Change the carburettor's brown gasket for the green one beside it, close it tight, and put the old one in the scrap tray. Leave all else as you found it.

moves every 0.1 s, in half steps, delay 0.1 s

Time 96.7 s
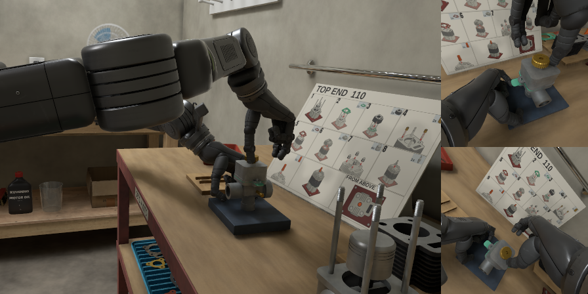C513 R524552448501600500583499556064t508505624i524584625m506584625r490540566l479539560e476513360 L514579455521581446406501465040t515490615i515416616m506456574r490460566l479461559e427546530

Rt509502500
Rt508504501
Rt507506501 Li499498500
Rt506507501
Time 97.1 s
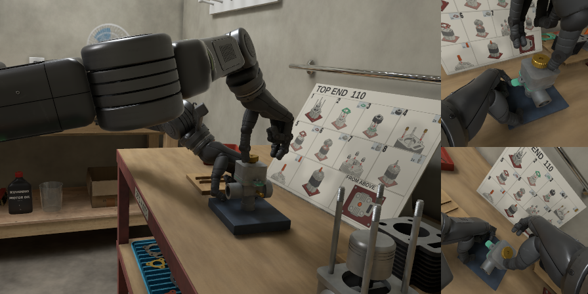C513 R524552448501600500583499556066t514503624i524584625m506584625r490540566l479539560e476513360 L514579455521581446406501466039t515490615i515416616m506456574r490460566l479461559e427546530

R498498504t505508500
Rt504509500
Rt503510500
Rt502511500 Li499499500
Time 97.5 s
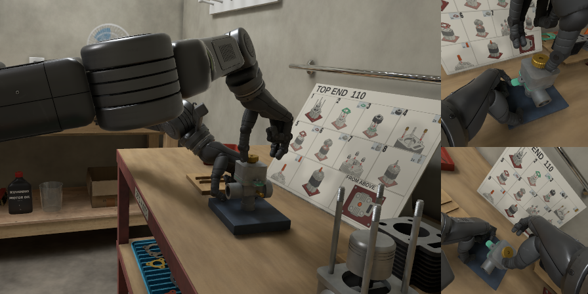C513 R524552448500600500583500557066t517503624i524584625m506584625r490540566l479539560e476513360 L514579455520581445406500466039t515490615i515415616m506456574r490460566l479461559e427546530

Rt502512500
R497498510t502513500
R498498520500498500500t502514500
R501498527t502515500
R508498527t501516500 Li499500501
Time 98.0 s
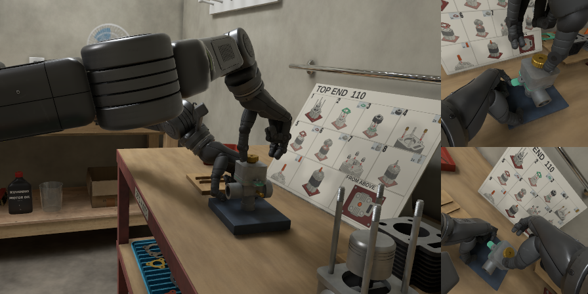C513 R523552449500600500582500557065t517504624i524584625m506584625r490540566l479539560e476513362 L514579455520581446406500466039t515490615i515415616m506456574r490460566l479461559e427546530

R518498519t498517500 Lt495501501
R527498509
R529498498t495506499
R523498490t497494500
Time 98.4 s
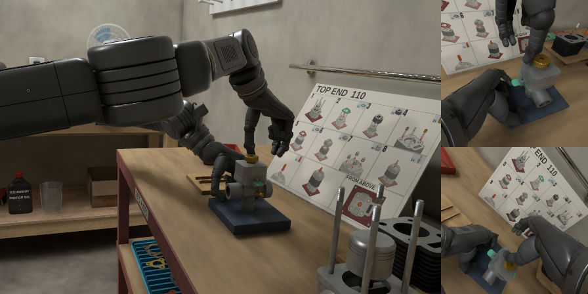C513 R526552454500600500582500557050t518519624i524584625m506584625r490540566l479539560e476513367 L514579455521581445406501465040t515491615i515416616m506456574r490460566l479461559e427546530

R515498481t498490500
R510498474t499490500 Lt494500500
R499498473
R489500473t498492500
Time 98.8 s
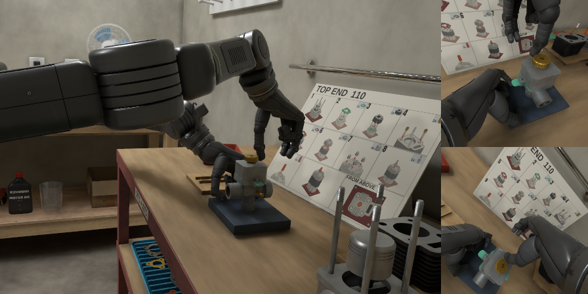C513 R530552450500600500582500557054t516515624i524584625m506584625r490540566l479539560e476514364 L515579455521581445406501465040t515491615i515416617m506456574r490460566l479461559e427546530

R480500480t499491500 Li498498500
R473500491t500489500
R471500502t502490500
R473500511t504492500
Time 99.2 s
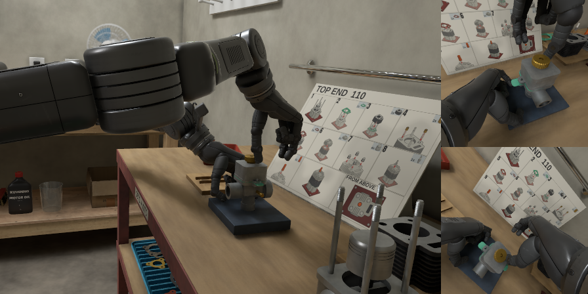C513 R527552447501600500582499557060t511509624i524584625m506584625r490540566l479539560e476513360 L514579455521581446406501465040t515490615i515416616m506456574r490460566l479461559e427546530

R479498519t506496501
R486498524
R495498526t507503501
R505500526t506507501 Li500499501
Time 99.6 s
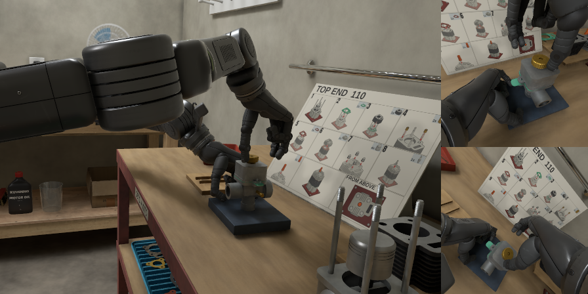C513 R524552449500600500582500557069t512500624i524584625m506584625r490540566l479539560e476513361 L514579455521581446406501465040t515490615i514416616m506456574r490460566l479461559e427546530

R514500522t505510501
R523498513t502513501
R527498502t499514500
R527498489t495512500
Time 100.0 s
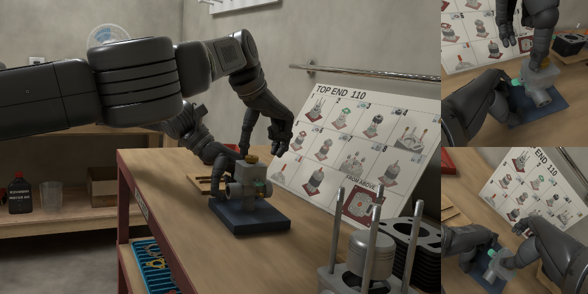C513 R526552454500600500582500557066t522503625i524584625m506584625r490540566l479539560e476513367 L514579455521581446406501465040t515490615i515416616m506456574r490460566l479461559e427546530

R521500478t493508499
R512500470t492503500
R501500472t494500500
R490500475t495496500
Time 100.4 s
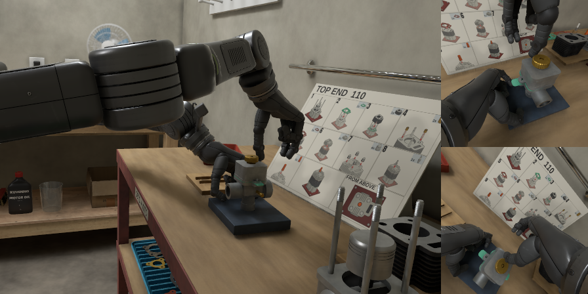C513 R530552450500600500582500557052t516517624i524584625m506584625r490540566l479539560e476514364 L514579455521581446406501465040t515491615i515416617m506456574r490460566l479461559e427546530

R481498482t499494500 Li499498500
R474498490t501493500
R476498501t502493500
R476498511t504493500
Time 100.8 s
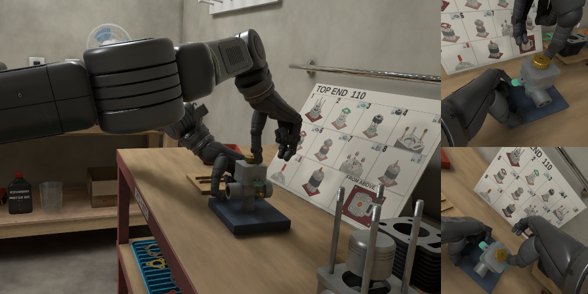C513 R527552447501600500582499557055t511514624i524584625m506584625r490540566l479539560e477513360 L514579455521581446406501465040t515491615i515416616m506456574r490460566l479461559e427546530

R479498519t506494500 Li499498501
R485498527t508497501
R495498529t510501501
R503498530t510505501 Lt494500501
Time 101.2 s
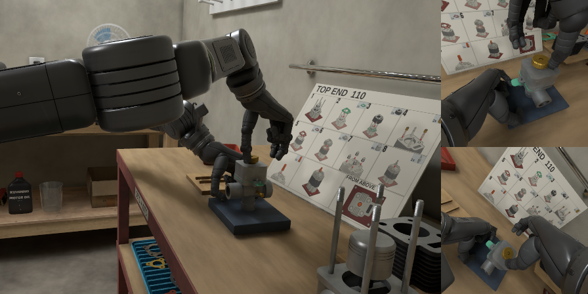C513 R524552449500600500582500557067t509503623i524584625m506584625r490540566l479539560e476513361 L514579455521581446406501465040t515490615i515416616m506456574r490460566l479461559e427546530

R504498528t508509501
R497498525t504512501
R485498504t499507500
R477498477t496501500i500499500m500499500
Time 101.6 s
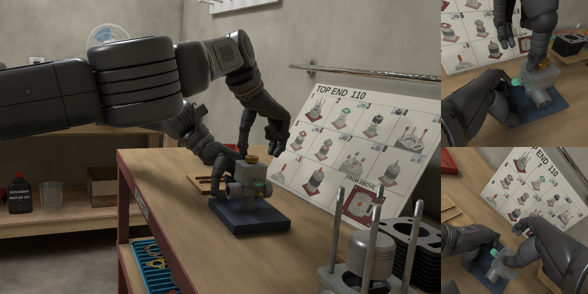C513 R523552455500600500582500557061t520508625i524584625m506584625r490540566l479539560e476513367 L514579455521581445406501465040t515490615i515416617m506456574r490460566l479461559e427546530

R479498453t495504500i500493500m500493500
R481500443t497509500i500489500m500490500 Li498498500
R488500456500484500500t499509499i500496500m500497499l500500499
R496500478500462500500t499499500i500499500m501500500l500501500
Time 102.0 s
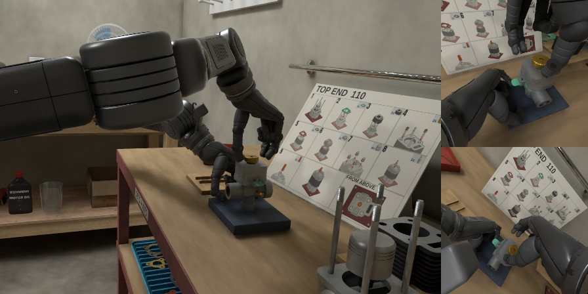C513 R519552446501600500581499558045t515516625i524576625m506576625r490540566l479539560e476513355 L514579455521581446406501465039t515490615i515416616m506456574r490460566l479461559e427546530

R499500496501446502500t499501500i500497500m500497500 Lt494501500
R500498500500444500500t500512498i499493499m500494499r500500499l500500499
R500498500500460500500t500501500i500499500m500500501r499500500l501500500 Li499498500
R500498500500482500500t500503500i500499500m500499500
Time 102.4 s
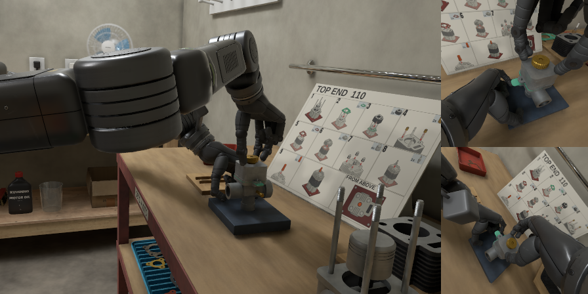C513 R518552445501600500558499581039t515520624i523573625m506574625r490540566l479539559e477517352 L514579455521581445406501465040t515490615i515416616m506456574r490460566l479461559e427546530

Rt500497501i501501501m500500501r500500501l500500501
R499498498
hold
hold
R499500498498500501500
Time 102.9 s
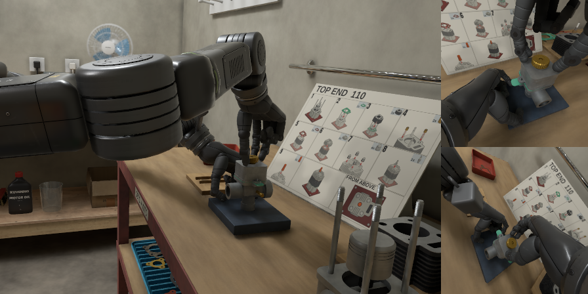C513 R518552445501600500552499586038t515521625i524573626m506573626r490540566l478539560e477518352 L514579455521581446406501465040t515490615i515416616m506456574r490460566l479461559e427546530

hold
R498500501498498501500
R500498500500496500500t500502500i500497500m500498500
Rt500506500i500493500m500495500 Li500498501
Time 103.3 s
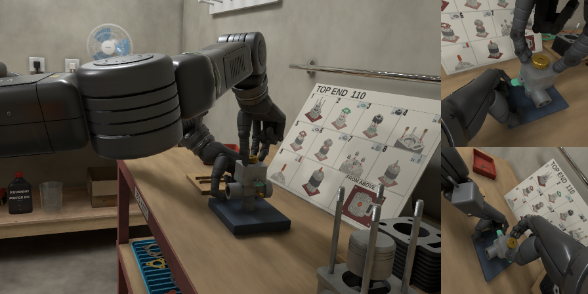C513 R518552445500600499551501586038t515521625i524573626m506573626r490540566l479539560e477518353 L514579455521581446406501465040t515490615i515416616m506456574r490460566l479461559e427546530

R499500498m500495500
Rt500505500i500493500m500494500
Rt500505500i500493500m500494500
Rt500505500i500493500m500494500
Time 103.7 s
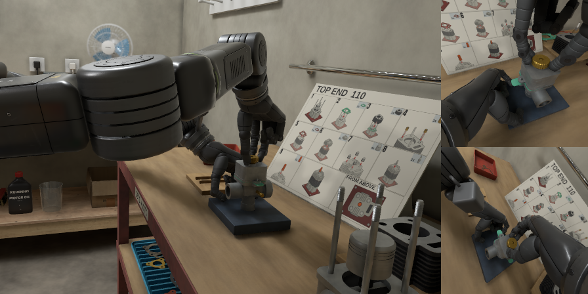C513 R518552445500600500550500587023t515527625i524565626m506566626r490540566l479539560e477518353 L514579455521581446406501465040t515490615i515416616m506456574r490460566l479461559e427546530

Rt500500499i499498499m500494500 Li499498501
Rt501509498i498493498m500496498r500500499l500500499
Rt502521493i498488495m500491495r500500497l501500497
Rt503531488i497483494m499487493
R499498498500502500500t503531488i497483494m499486494r500500497l501500497
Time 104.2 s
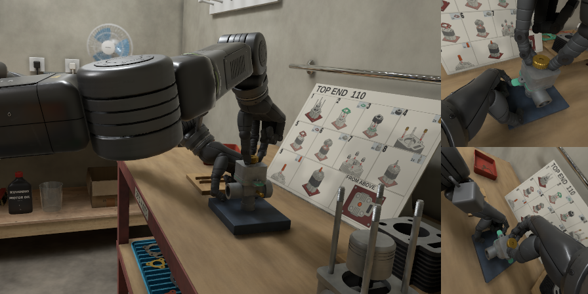C513 R518553445500600500550500587019t515529624i524563626m506563625r490540565l479539558e477518353 L514579455521581446406501465040t515491615i515416616m506456574r490460566l479461559e427546530

R499498498500520500500i497483494r500500497l501500497
R500498497500544500500r500500497
R500498497500558500500r500500497l500500498
R500498497499562498500t506529488r500500497l500500498
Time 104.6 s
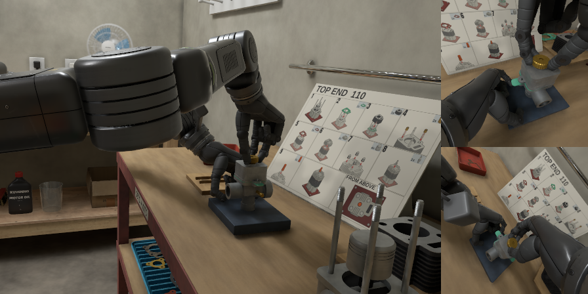C513 R518553445500600500567500574017t512530624i526562626m505563625r490540561l479539555e477516353 L514579455521581446406501465040t515490615i515416617m506456574r490460566l479461559e427546530

R503498498499564498500
R502498496500566500500t510529488m500486493r500501497l500501498
R502498496500566500500
R502498496500564500500
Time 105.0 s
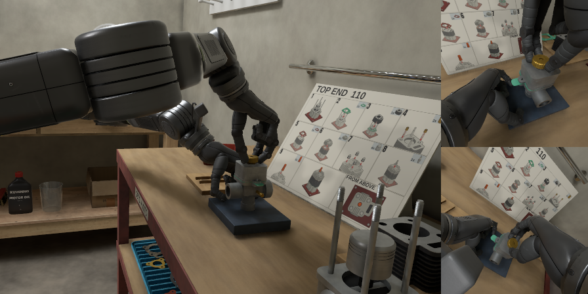C513 R518553445500600500593500537016t510531623i526561625m506564625r490541558l479540552e476510358 L514579455521581446406501465040t515490615i515416617m506456574r490460566l479461559e427546530

R502498496500548500500t512529488i495484494m499485493r499501499l500501499
Rt514529488
hold
R500498497498502501500t516530488i496483493m500487494r500502499l500501500
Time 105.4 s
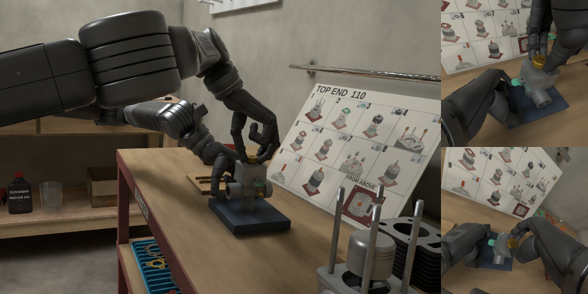C513 R518553445500600500599500511016t509531623i525561626m506562624r490542556l478541551e475507364 L514579455521581446406501465040t515490615i515416617m506456574r490460566l479461559e427546530

hold
Rt514527489i496484494m500488495
Rt506513497i498493498m499495498r500499500 Lt494501500
Rt499500500i500501500m499500500l500499500
Rt500499500m499501500
Rt500499500i500502500m500502500
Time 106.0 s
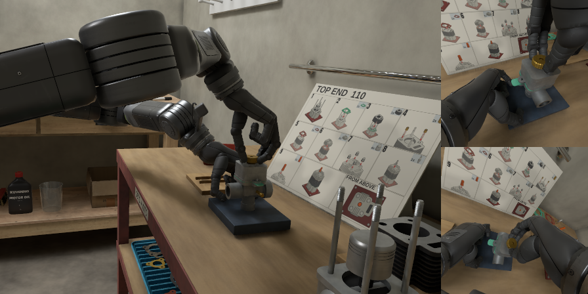C513 R518552445500600500599500511019t508529624i525563626m506563625r490542556l478541551e475507365 L514579455521581446406501465040t515491615i515416617m506456574r490460566l479461559e427546530

Rt501499500i500502500m500502500 Li498497500
Rt501497500i500504500m500504500 Lt493501501
Rt504491500i499510500m500510501r500499502l500500503
Rt505489500i499511499m500512500r500499506l501499503
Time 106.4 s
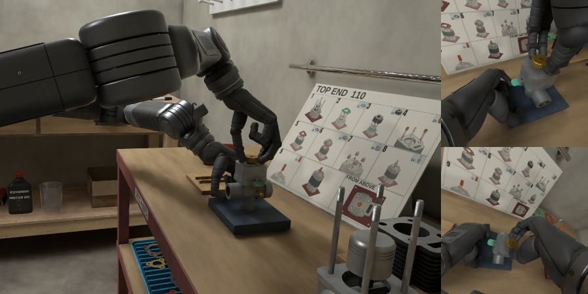C513 R518552445500600500599500510025t509526624i525566626m506567625r490542556l478541551e475507365 L514579455521581446406501465040t515490615i515416616m506456574r490460566l479461559e427546530

Rt504492500m501507500r500499505l501500504
Rl501499504 Lt494502500i499498500
Rt501499500i500501500r500500502l500500503
R499498498r500500502
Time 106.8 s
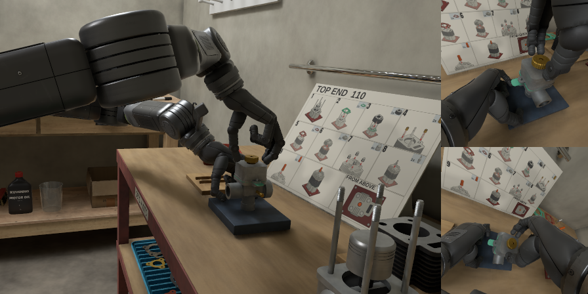C513 R518552445500600500599500510044t514517624i524576625m506576625r490541562l478540556e475507365 L514579455521581445406501465040t515490615i515416616m506456574r490460566l479461559e427546530

R499484498t501500500r500500502l500500502 L495504504
R499464498m500501500r500500502 L493482511501498502500
R496442488500494500500r500500502 L483454521
R488426474500484500500t500499500i500502500m500502500r500500502 L471424528502498499500t500501500i501501500e475460527
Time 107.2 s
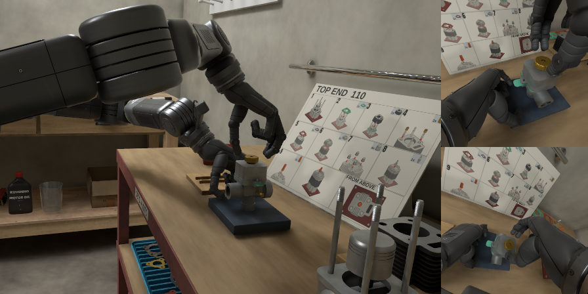C513 R518548445500600499599500511045t515517624i524576625m507576625r490540564l478540559e474506365 L514577456520582446407500464042t510492615i514414616m506456574r490460566l479461559e426545531

R480428458502476499500t500493500i500507500m500507500l501499501e491468446 L457416533t504499500e466454531
R478444446500470500500t500488500i500513500m500512500 L450418534t505499500i501502500
R479456440500468500500 L447422536
R479460440501466502500 L449424539
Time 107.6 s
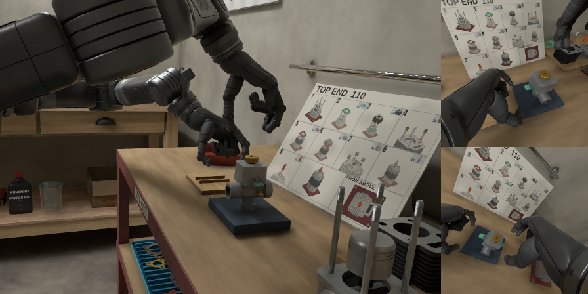C513 R515535436500600499596500529063t515508624i524586625m507586625r490540566l479539560e472499354 L505560464521582447407501464041t514491615i515415616m506456574r490460566l479461559e419537537

R477460442501466502500 L449424539
R477462444500466500500 L448426538
R480466452500472500500 L453434531
R485472461500478500500 L463448524
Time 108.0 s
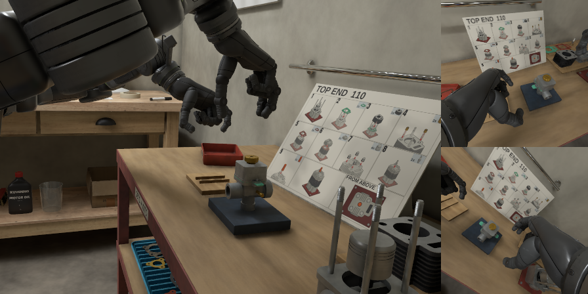C513 R510526424501600500586500552069t515505624i524589625m507589625r490540566l479539560e470500339 L494544473521582447407501463040t514491615i515416616m506456574r490460566l479461559e409531542

R492484476498486501500 L480470513
hold
L500498500
hold
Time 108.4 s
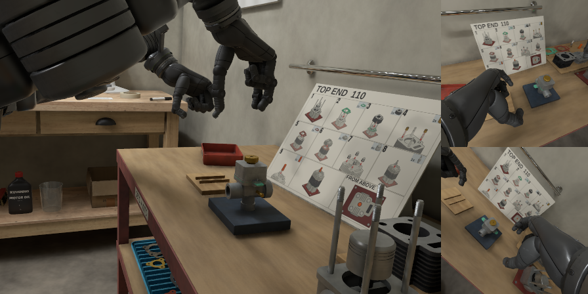C513 R509524420500600499581500559069t515505624i524589625m507589625r490540566l479539560e469500333 L490539475521582447407500464040t514491615i515416616m506456574r490460566l479461559e404528544

hold
hold
L498498497
R496498498 L499498496
hold
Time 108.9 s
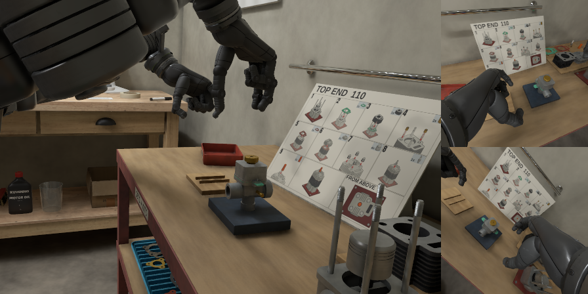C513 R509524420500600499581500559069t515505624i524589625m507589625r490540566l479539560e469500334 L490539475521582447407500464040t514491615i515416616m506456574r490460566l479461559e404528544

hold
hold
hold
hold
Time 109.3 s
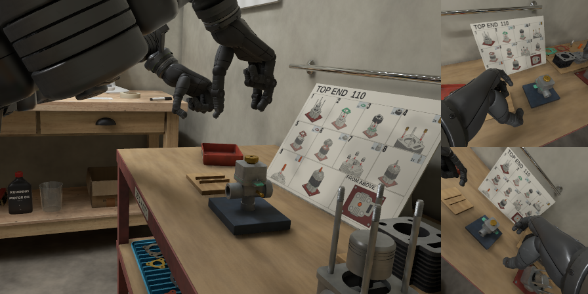C513 R509524420500600499581500559069t515505624i524589625m507589625r490540566l479539560e469500333 L490539475521582447407500464040t514491615i515416616m506456574r490460566l479461559e404528544

hold
hold
hold
hold
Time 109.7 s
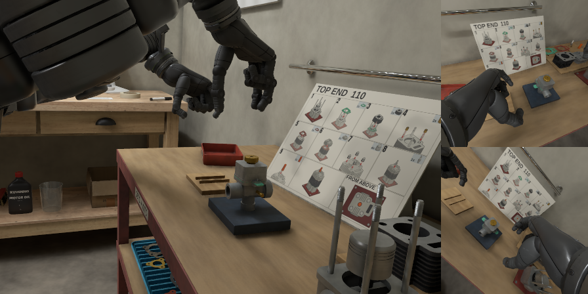C513 R509524420500600499581500558069t515505624i524589625m507589625r490540566l479539560e469500333 L490539475521582447407500464040t514491615i515416616m506456574r490460566l479461559e404528544

done
